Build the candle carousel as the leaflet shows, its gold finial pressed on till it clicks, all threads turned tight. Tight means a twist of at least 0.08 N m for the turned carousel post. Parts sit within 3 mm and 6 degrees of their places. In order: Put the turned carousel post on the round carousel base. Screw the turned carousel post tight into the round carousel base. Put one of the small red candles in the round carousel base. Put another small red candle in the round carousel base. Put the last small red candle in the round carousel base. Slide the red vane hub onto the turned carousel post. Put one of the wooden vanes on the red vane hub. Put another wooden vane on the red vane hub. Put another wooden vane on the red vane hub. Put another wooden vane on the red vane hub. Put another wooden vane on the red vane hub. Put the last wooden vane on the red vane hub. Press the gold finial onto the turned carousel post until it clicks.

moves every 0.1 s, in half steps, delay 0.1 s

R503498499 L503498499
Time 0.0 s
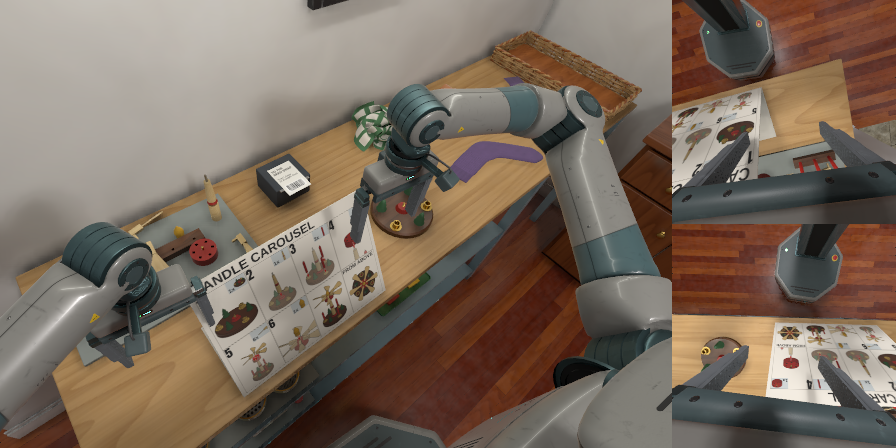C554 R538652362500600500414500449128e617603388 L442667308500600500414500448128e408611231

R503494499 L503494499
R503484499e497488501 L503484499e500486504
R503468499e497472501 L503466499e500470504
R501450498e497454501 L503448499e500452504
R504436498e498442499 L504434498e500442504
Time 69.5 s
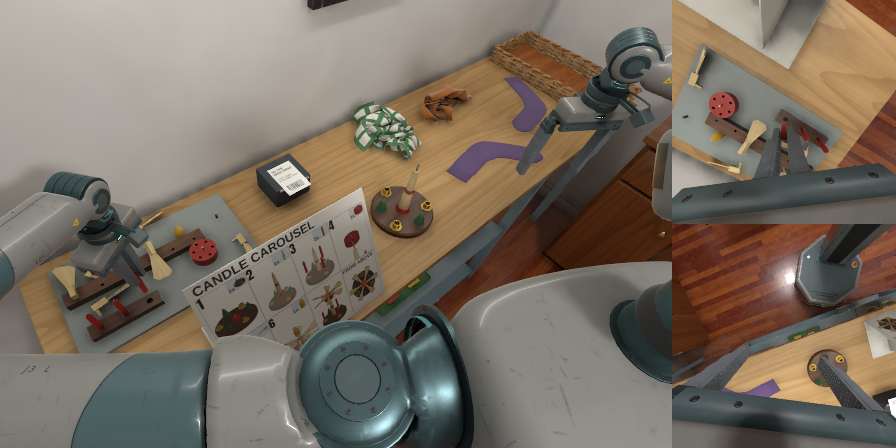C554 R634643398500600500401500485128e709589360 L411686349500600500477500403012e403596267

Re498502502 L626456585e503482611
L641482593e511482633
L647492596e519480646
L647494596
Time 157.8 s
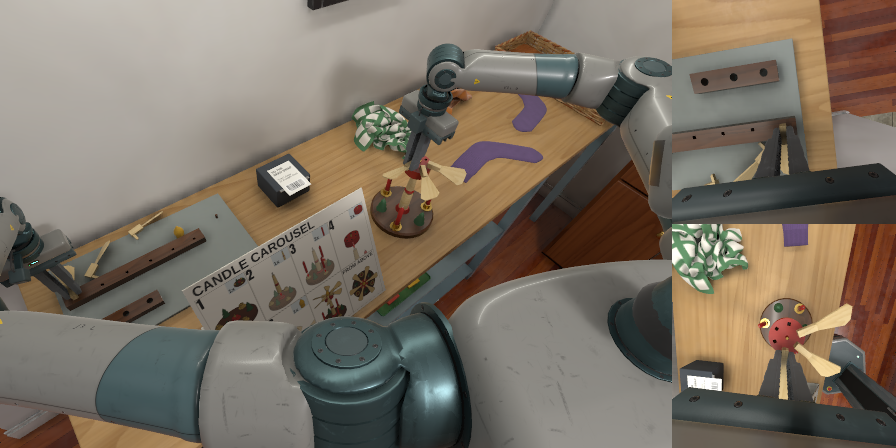C554 R564666420499600501559502419011e646590394 L366712351505600498420503440011e406611286

R502512498500500500508
R502508498
hold
R502496498
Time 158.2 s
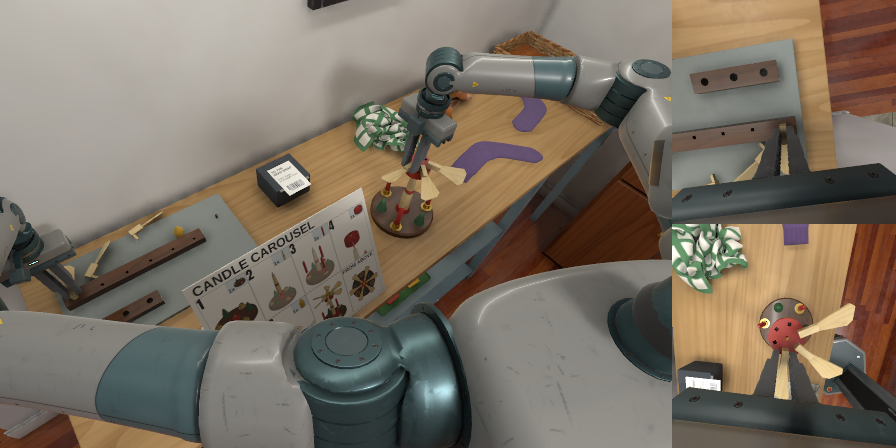C554 R564668420499600501559501419019e646591394 L366712351505600498420503440011e406611286

R502478498
R506456497
R523440491
R547436480
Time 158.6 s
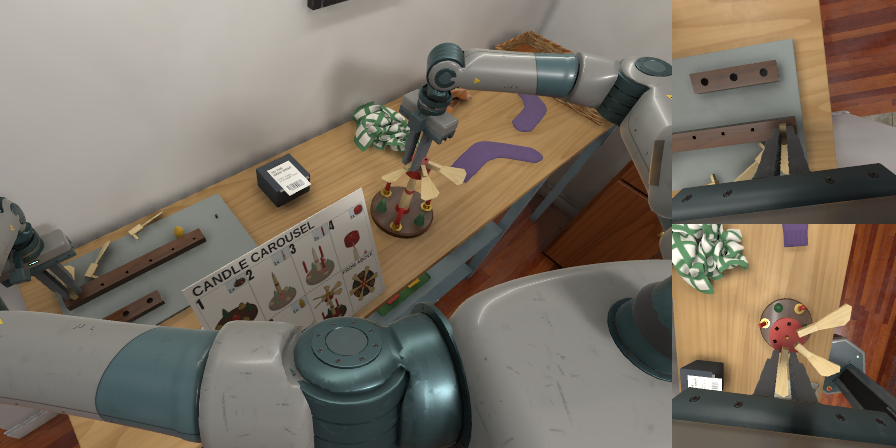C554 R564665420499600501559501419019e646590394 L366712351505600498420503440011e406611286

R585446465e579462480
R619460451e613472469
R645470443
R657476438
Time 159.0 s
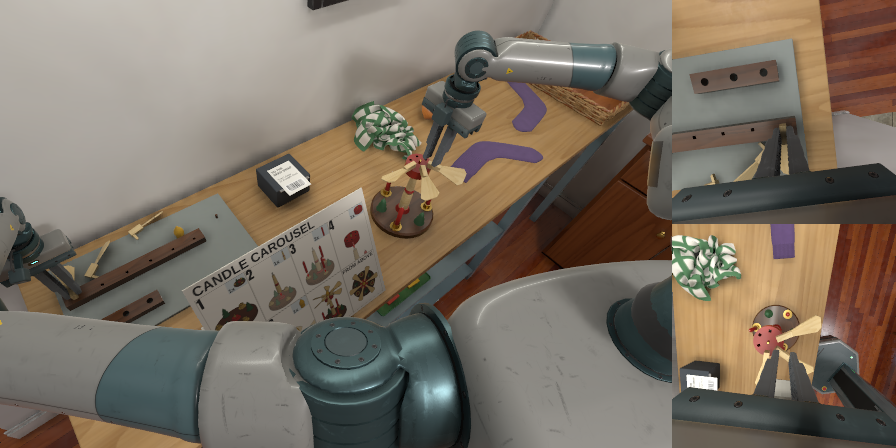C554 R577656415499600502559502419019e657584391 L366712351505600498420503440011e406611285

R660478436
R660478434
R660480434
R654480438e635496407
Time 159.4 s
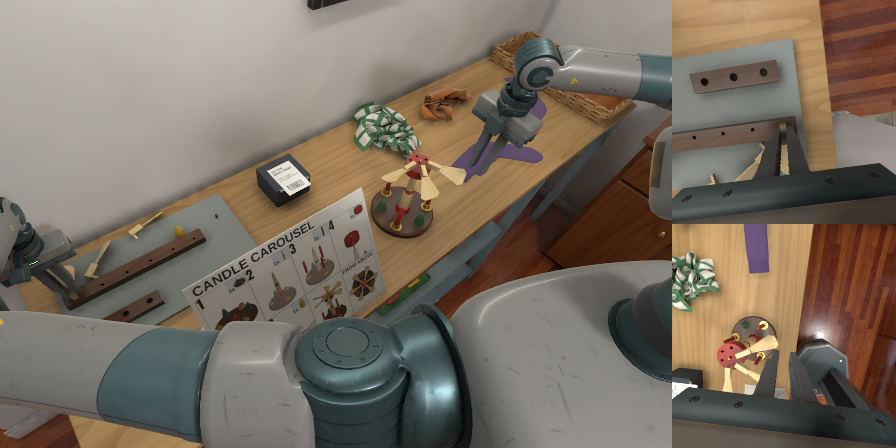C554 R602653405498600502558502419019e681583381 L366712351505600498420503440011e406612286

R632482447
R603486457
R564492472
R534496484
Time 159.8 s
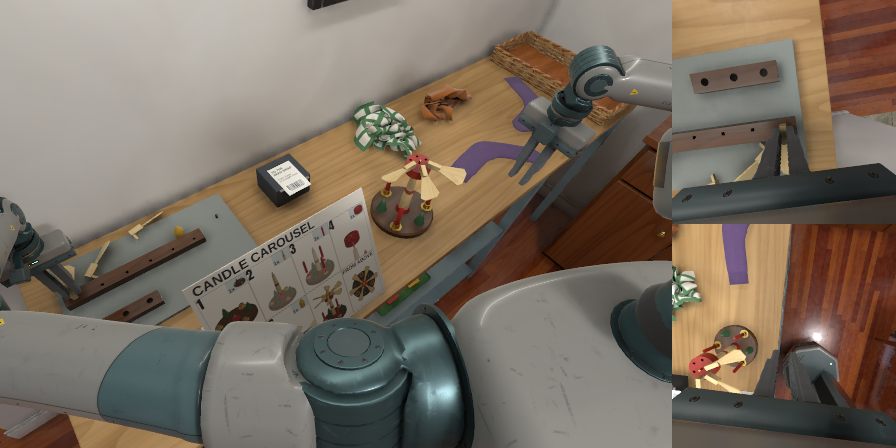C554 R621650397498600502558502419019e701582367 L366712351505600498420503440011e406612286

hold
hold
hold
L502474498
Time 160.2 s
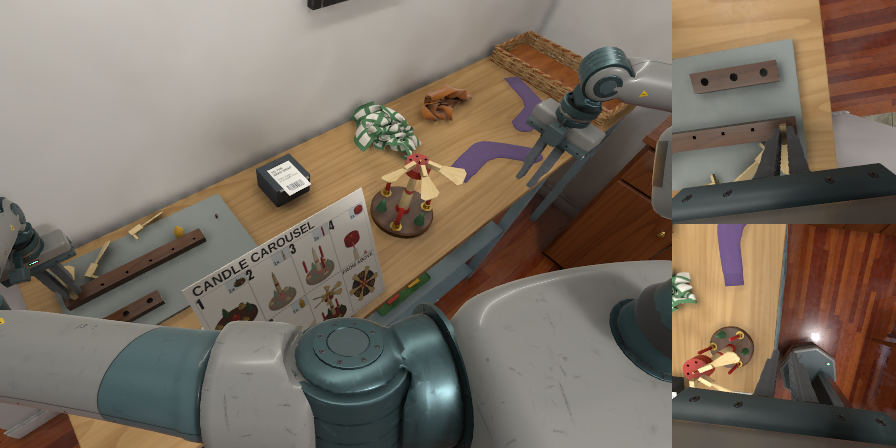C554 R624650396499600501559502419019e704583364 L366712351505600498420503440011e406612286

L502448500
L504410501
L514384504500498500500
L550384521500496500500
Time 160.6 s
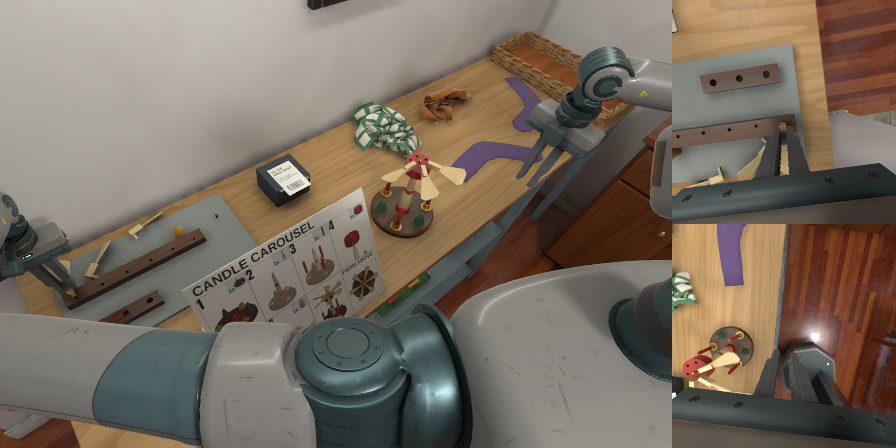C554 R624650396499600501559501419019e704583364 L366704351505600498420503440011e405609284

L592402538500492500500
L628426555500490500500
L645442564500490502500
L654450569500490500500
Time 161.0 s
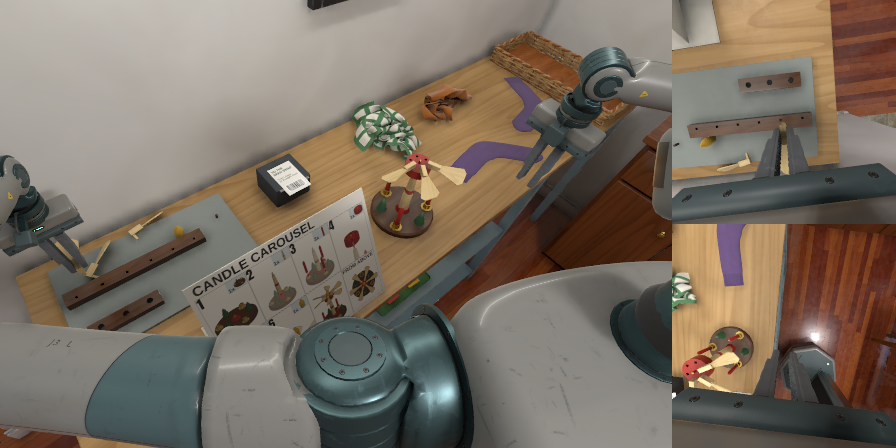C554 R624650396499600501558501419019e704583364 L380689357504600499422502437011e404603279

L658454569500488500500
L658456569500488500500e507500557
L658456569500488500500
L658456569500490500500
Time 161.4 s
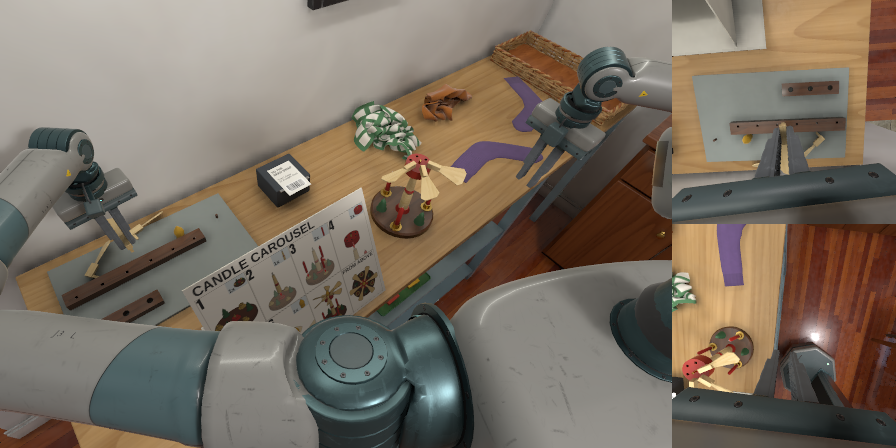C554 R624650396499600501559501419019e704583364 L404682368503600499427501432011e404603283

L658456569500488498500
L659458567500488498500
L658456569500488500500
L658456569500490500500
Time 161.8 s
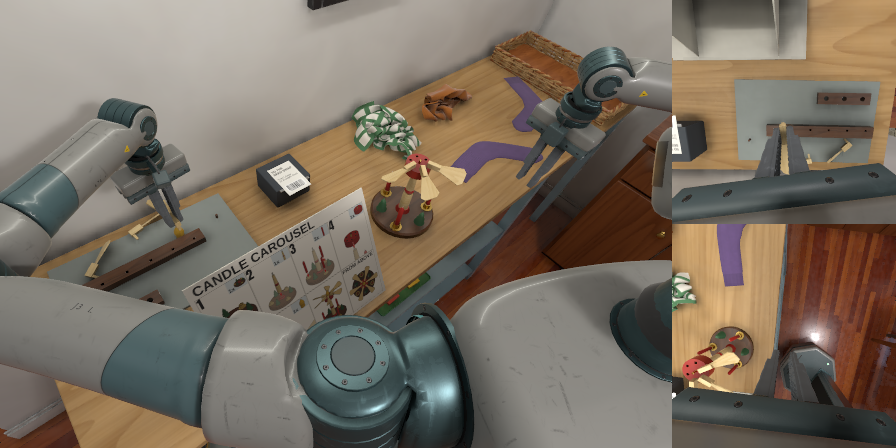C554 R624650396499600501559501419019e704583364 L429676379503600499431501428011e407604295

L656456569500490500500e543502619
L656456569500488500500e550500622
L657458567500488500500e560496627
L656456569500488500500e568494628
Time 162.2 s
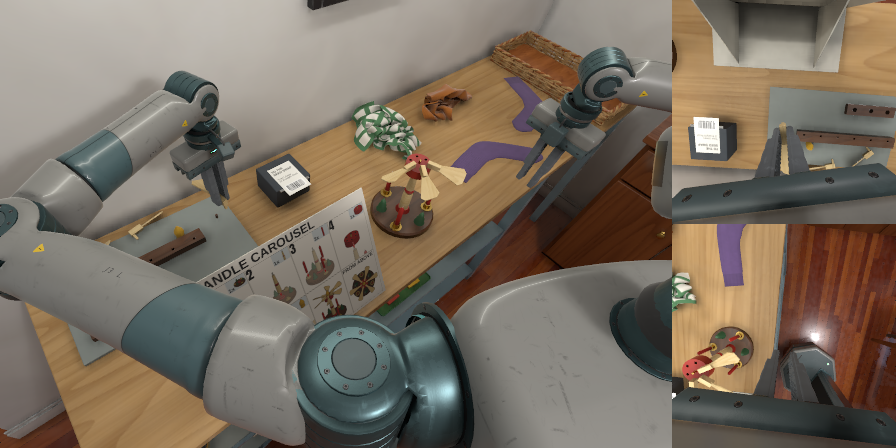C554 R624650396499600501559501419019e704583364 L454669391502600499436501423011e413604313

L656456569500488500500
L656456569500488500500
L658456569502490500500
L659456567502490500500
